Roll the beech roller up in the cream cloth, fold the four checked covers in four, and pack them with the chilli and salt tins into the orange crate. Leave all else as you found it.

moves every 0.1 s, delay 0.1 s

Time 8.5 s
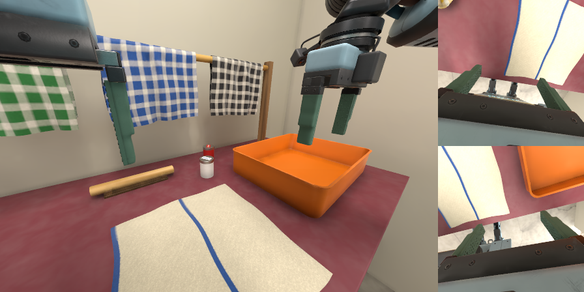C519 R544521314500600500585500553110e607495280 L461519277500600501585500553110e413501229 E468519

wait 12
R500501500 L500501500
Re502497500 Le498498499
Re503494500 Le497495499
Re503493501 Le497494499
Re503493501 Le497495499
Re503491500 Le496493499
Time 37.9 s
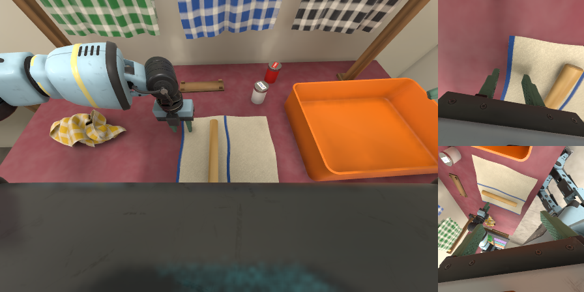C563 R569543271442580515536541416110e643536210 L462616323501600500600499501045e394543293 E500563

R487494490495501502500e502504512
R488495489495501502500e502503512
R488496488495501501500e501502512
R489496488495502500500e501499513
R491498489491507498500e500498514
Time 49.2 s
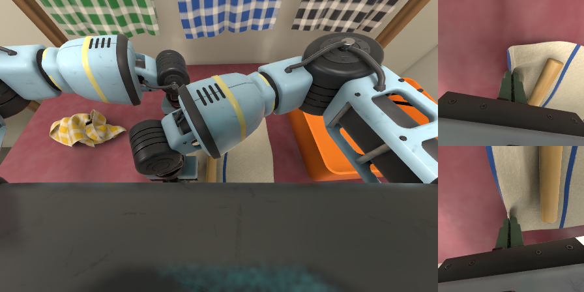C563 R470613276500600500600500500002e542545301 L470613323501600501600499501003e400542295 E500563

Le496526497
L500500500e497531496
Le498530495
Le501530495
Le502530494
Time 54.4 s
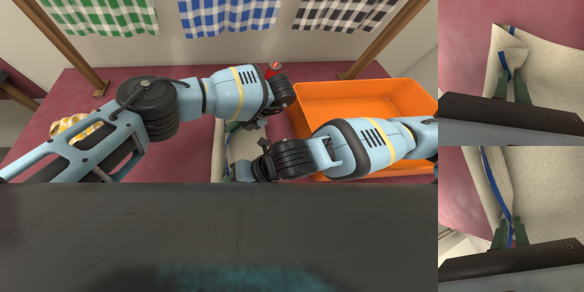C563 R504619276446584500584554500014e610562283 L505619324446584500584554501014e465558295 E500563

R507492505500500495509 L507491500500500495510e495488503
R506487505500500492500 L506486500500500492500e489484507
R503484503500500489518 L502484500500500489515e480481511
R496482502500500487500 L495481501500500487500e468482513
R489483501500500487510 L488482500499500487509e460488512
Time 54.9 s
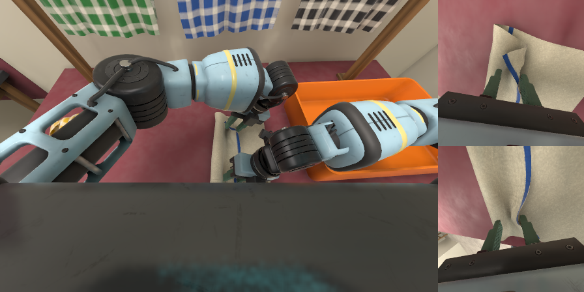C563 R506611278460592500592540500036e603553289 L507611324460592501592540501037e456549299 E500563

R485489500500500487500 L484488500499500488500e459493510
R484495500500500488508e456483521 L483495500500500488509
R482499501500500489500 L482499500500500489500
R481500501501500489504 L481499500500500489503
R483501500500500491500 L483501499499500492500
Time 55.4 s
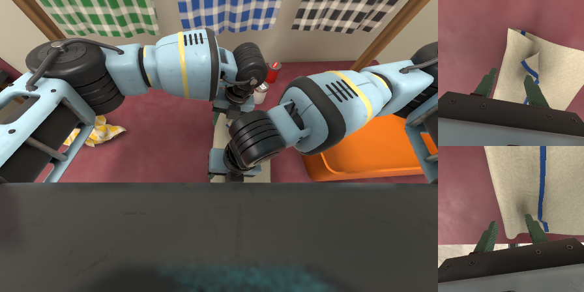C563 R497608278479598500598521500058e585546299 L498608324479598501598521501058e438547302 E500563

R487500500500500494500 L487500500500500494500
R494500500
hold
L501500500
hold
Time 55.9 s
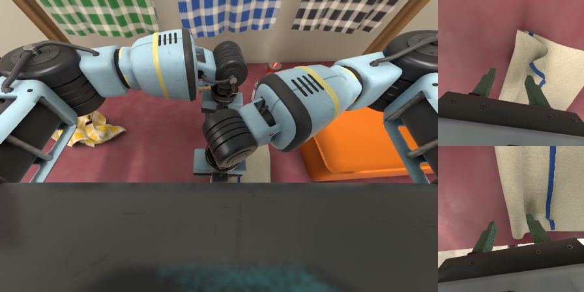C563 R493608278486599500599514500058e573544301 L494608324487599501599513501058e428548302 E500563

hold
hold
R508502500500500496482 L509502499499500496482
R517503501500500492464 L517503497499500492464
R520504501500500491500 L521504497500500491500
R518504501500500491500 L520503497501500491500
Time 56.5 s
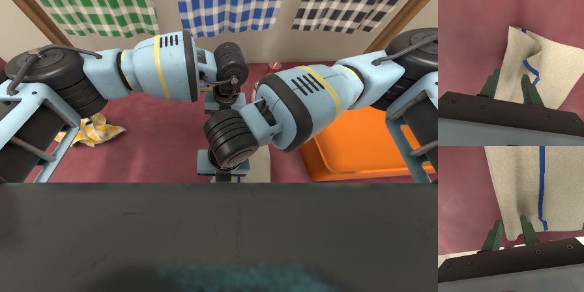C563 R498609278493600500600507500029e573543301 L499609323494600500600506500035e428550302 E500563

R511504501 L512504498
R504504501 L503504500500500498500
R501505500 L500505500
R500505500 L500506500
R499506500 L500506500
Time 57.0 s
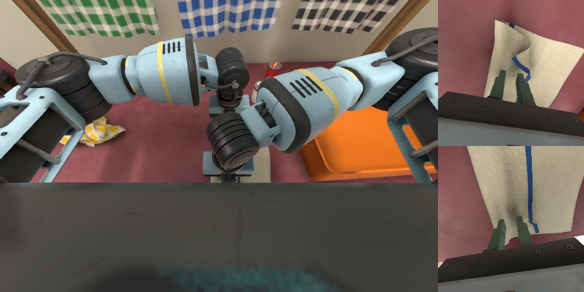C563 R502611278500600500600500500022e574543301 L503611322501600501600499500022e429552302 E500563

R499506500 L500506500
R500505499 L500505500
R500504500 L500503500
R500502500
L500501500
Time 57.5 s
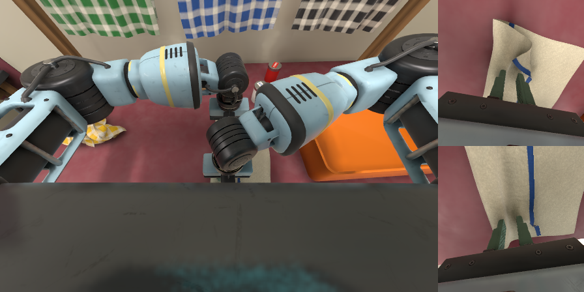C563 R501614278500600500600500500022e574545301 L503614322500600501600500500022e429554302 E500563

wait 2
R499502500 L499502500
R498503500 L498503500
L498503500
hold
R500503500500499499500
